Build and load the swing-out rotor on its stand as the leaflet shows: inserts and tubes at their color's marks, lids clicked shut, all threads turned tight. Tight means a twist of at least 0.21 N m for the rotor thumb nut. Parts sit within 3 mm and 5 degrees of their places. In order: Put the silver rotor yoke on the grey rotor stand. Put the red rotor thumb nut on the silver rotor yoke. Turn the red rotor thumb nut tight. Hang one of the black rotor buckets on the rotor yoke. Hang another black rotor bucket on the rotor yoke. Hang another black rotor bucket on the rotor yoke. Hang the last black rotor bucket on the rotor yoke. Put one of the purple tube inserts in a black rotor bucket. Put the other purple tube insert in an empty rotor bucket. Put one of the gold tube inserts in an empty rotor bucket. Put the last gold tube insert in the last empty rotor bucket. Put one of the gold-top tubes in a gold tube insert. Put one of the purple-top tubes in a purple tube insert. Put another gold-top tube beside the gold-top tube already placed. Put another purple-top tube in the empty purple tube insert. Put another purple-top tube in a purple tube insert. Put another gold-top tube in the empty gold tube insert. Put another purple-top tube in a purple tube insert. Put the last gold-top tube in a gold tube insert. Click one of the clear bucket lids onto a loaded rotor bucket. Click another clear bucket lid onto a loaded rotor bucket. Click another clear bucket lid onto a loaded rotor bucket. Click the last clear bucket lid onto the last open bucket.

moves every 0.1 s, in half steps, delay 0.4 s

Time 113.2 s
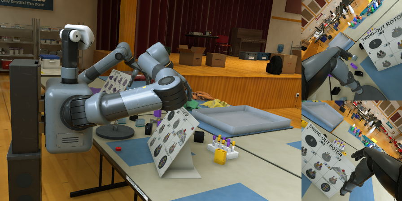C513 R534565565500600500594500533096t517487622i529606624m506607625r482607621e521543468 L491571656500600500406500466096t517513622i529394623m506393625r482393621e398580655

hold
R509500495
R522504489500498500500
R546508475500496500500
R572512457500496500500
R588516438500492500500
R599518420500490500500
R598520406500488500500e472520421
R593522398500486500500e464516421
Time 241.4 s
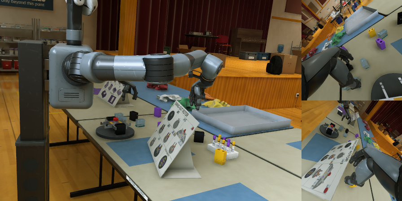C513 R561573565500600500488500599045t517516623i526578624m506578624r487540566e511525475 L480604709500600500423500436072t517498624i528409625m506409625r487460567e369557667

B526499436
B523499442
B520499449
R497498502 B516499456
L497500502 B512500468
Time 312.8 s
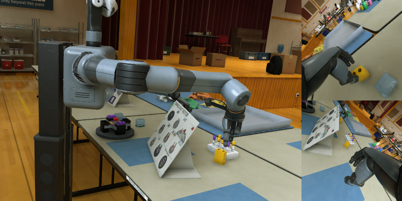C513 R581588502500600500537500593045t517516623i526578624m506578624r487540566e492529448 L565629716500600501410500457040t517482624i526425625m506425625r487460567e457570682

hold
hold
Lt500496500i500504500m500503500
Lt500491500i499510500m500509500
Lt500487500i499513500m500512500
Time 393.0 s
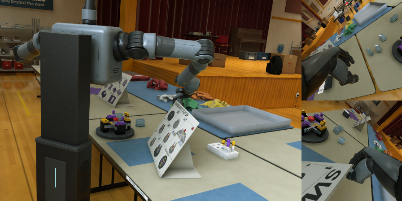C513 R554609666500600502465498594019t516529624i525564625m506564624r487540566e561514570 L398582734499600500425500434039t517481624i526426625m506425624r487460566e331539644

R612506435500544500500
R612506435498542501500
R614506434500540500500
R611510436500536500500
R606512439500530500500
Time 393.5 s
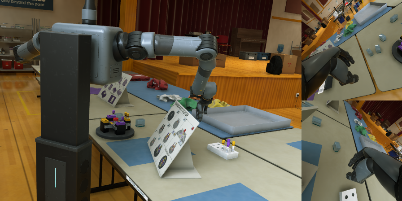C513 R584611648501600501509499600019t516529624i525564625m506564624r487540566e561509557 L398582734499600500425500434039t517481624i526426625m506425624r487460566e331539644

R588518449500524500500
R564532464499518498500
R536536478497512499500
R516530492
R506520499499504498500
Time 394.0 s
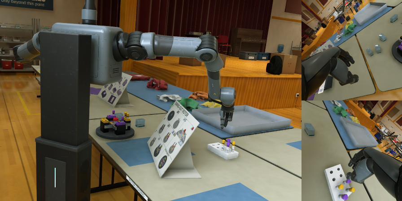C513 R614614631500600501541499591019t516529624i525564625m506564624r487540566e561510554 L398582734499600500425500434039t517481624i526426625m506425624r487460566e331539644

hold
hold
hold
hold
R500514500
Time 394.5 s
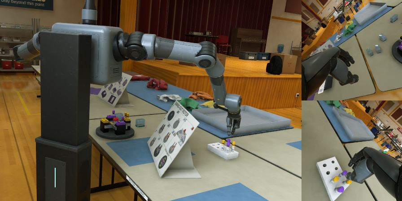C513 R621621627500600500549500587019t516529624i525564625m506564624r487540566e561516557 L398582734499600500425500434039t517481624i526426625m506425624r487460566e331539644

R500530500
R498542501
R500544500e498536515
R500538500e497532514
R500524500e497522507
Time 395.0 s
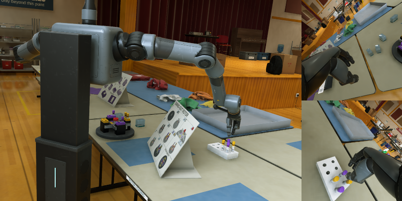C513 R621623627500600500549500587019t516529624i525564625m506564624r487540566e561517557 L398582734499600500425500434039t517481624i526426625m506425624r487460566e331539644

R499510498e499510503
Re500502500
hold
hold
Rt500503500i500497500m500498501
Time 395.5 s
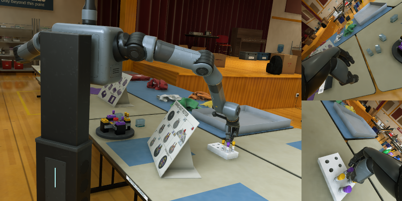C513 R620632627500600500549500587019t516529624i525564625m506564624r487540566e560525560 L398582734499600500425500434039t517481624i526426625m506425624r487460566e331539644

Rt500506500i500495500m500496501
R500500500m500495500
Rt500505500i500495500m500494500
Rt500501500i499495500m500494500
Rt501503499i500499499m500499499
Rt501509498i500498499m500498498r500500499
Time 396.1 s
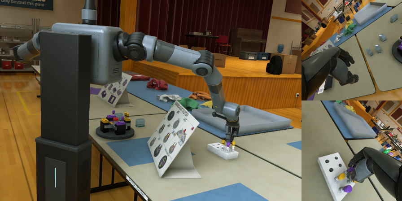C513 R620632627500600500549500587013t516532624i525561625m506562625r487540566e560526560 L398582734499600500425500434039t517481624i526426625m506425624r487460566e331539644

Rt502514495i500496498m500497497r500500497
R500498500t501514495i500494498m500494497
R500486500t501513496i499492498m500493497r500500497
R500468500t501510497i499493498r500500497
R500440500501498502500t501508498i500495498m500495498r500500497
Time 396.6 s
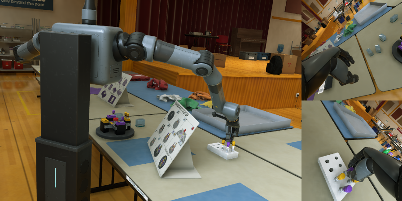C513 R620632627500600500549500587008t517534624i525559625m506559625r487540566e560526560 L398582734499600500425500434039t517481624i526426625m506425624r487460566e331539644

R500414500501496502500r500500497e503434475
R499390498500492500500t501510497m500495498r500500497
R494374501500486500500t501511497i500495499
R479374508500482500500t502513496i500494498m500494497r500501498
R459380518501478502500m500493497
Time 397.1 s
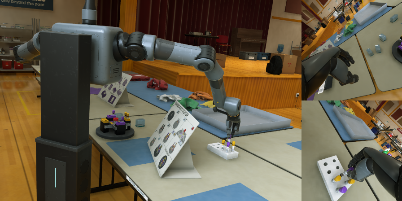C513 R621620627500600501548499588007t516535623i525558624m506559624r487540560e561516557 L398582734499600500425500434039t517481624i526426625m506425624r487460566e331539644

R430402528499476503500i499493498r500501499
R408426537498476501500r500501499
R390444543498474501500r500501499
R381458546499474503500
R379464547501472502500
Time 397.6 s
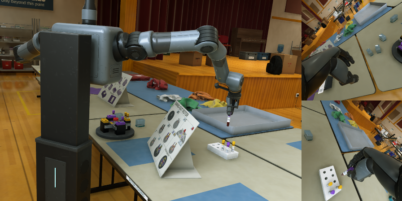C513 R615591629501600501534498594007t516535623i525558624m506559624r487541558e559501547 L398582734499600500425500434039t517481624i526426625m506425624r487460566e331539644

R381466546501470502500
R379466547499470503500
R382466548498470501500
R382468548500468500500t501511497i500495498m500495498r500501500
R382472545501468502500t501512497i500494498m500494498
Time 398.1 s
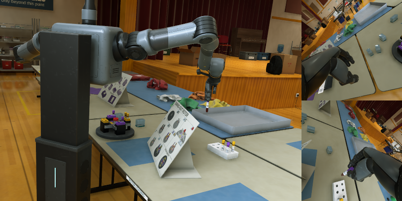C513 R584578641501600501510499599007t516535623i525558625m506559624r487542557e555492541 L398582734499600500425500434039t517481624i526426625m506425624r487460566e331539644

R378482545501468502500t501511497
R376494546500468500500t501509497i500495498m500495498
R378512545500468500500e520538560
R381524543501468502500e517538567
R380532542501468502500e513548576
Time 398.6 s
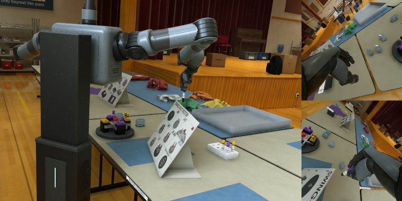C513 R551569653500600500481500598007t516535624i525558625m506559625r486543557e556493544 L398582734499600500425500434039t517481624i526426625m506425624r487460566e331539644

R382538541500468500500
R381540539500470500500
R381540539501470502500
R380540542501470502500t502511497m500494498
R382540541500472500500t502512496i500494498m500494497
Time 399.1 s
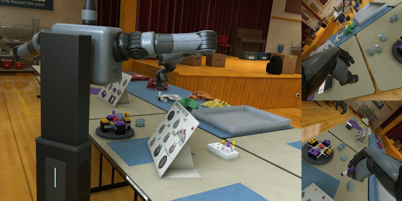C513 R515576667501600500450500586007t516535623i525558624m506559625r486543557e561507565 L398582734499600500425500434039t517481624i526426625m506425624r487460566e331539644

R383538542500474500500t502513496m500493497e460548596
R384540539503476501500e451542593
R382540541503478501500
R385540541501478502500
R392542537501480502500
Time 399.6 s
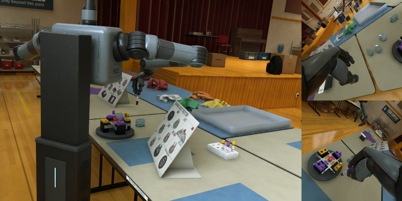C513 R486586677501600499430501571007t516535623i525558624m506559625r486543557e557521587 L398582734499600500425500434039t517481624i526426625m506425624r487460566e331539644

R406544533503484501500
R433550524503488501500
R460552515501492502500
R483542506501496502500
R497526502
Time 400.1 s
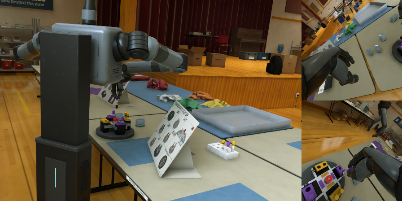C513 R452599688501600499416501554007t516535623i525558624m506559625r486543557e535534615 L398582734499600500425500434039t517481624i526426625m506425624r487460566e331539644

R501512502502500499500
R502504499
hold
hold
R500500500
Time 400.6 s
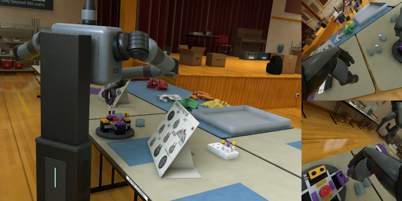C513 R446608691500600500414500550007t516535623i525558624m506559625r486543557e529539618 L398582734499600500425500434039t517481624i526426625m506425624r487460566e331539644

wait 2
R502502499504500502500
R502506499505500504500
R501512497
R499518498
R500530500e492506502
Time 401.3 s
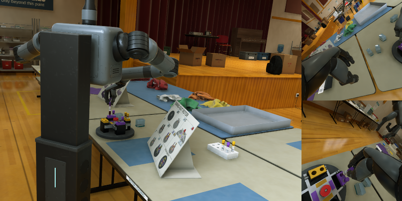C513 R446608691500600500414500550007t516535623i525558624m506559625r486543557e529539618 L398582734499600500425500434039t517481624i526426625m506425624r487460566e331539644

R501542502
R500544500
R501540497
R502528499
R500518500
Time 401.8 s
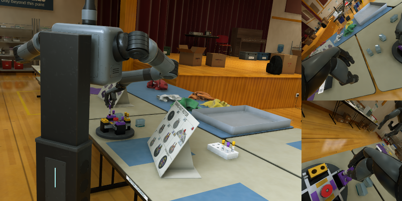C513 R446614691499600502414498550007t516535623i525558624m506559625r486543557e528541617 L398582734499600500425500434039t517481624i526426625m506425624r487460566e331539644

hold
hold
hold
Rt501510498i500495499m500495498
Rt500503499i500498499m500498499
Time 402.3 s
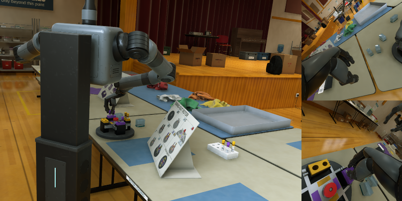C513 R446622690499600502414498550007t516535623i525558624m506559625r486543557e526545616 L398582734499600500425500434039t517481624i526426625m506425624r487460566e331539644

Rt500499500i500501500m500501500
Rt500499500m500501500
Rt500499500i500502500m500502500
Rt500498500i500503500m500502500
Rt500496500i500505500m500504500
hold
